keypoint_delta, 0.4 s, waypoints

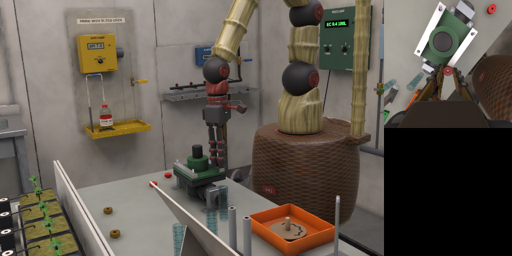R 70 377 1173, 1 100 0, 46 -1 89, 25. Camera 513, -1 23 97, 100 5 0

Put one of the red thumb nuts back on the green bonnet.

R499501499481500537518500464
